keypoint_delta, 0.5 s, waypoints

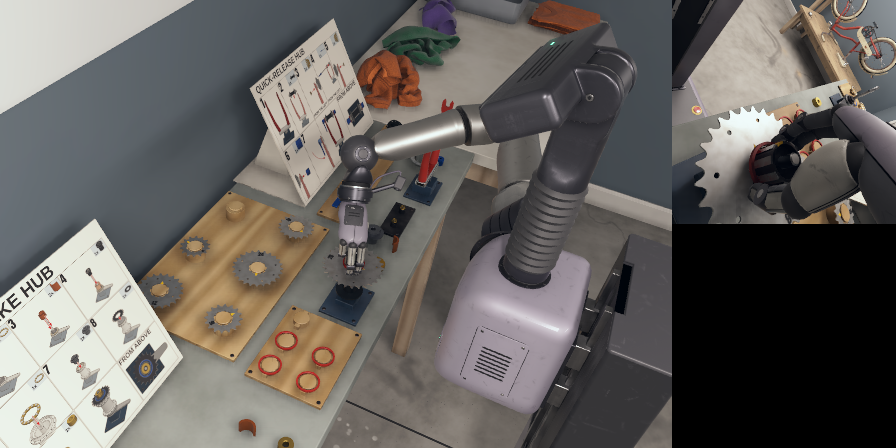R 122 878 907, 0 100 0, -5 0 -100, 36, tips 13 14 104, 20 63 105, 5 63 105, -8 36 47. Base. Camera 1816, 7 66 75, 99 -10 0

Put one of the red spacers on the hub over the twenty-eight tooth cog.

R500496500500501507499501493t500496500i500505500m500504500r500500500 B500500500
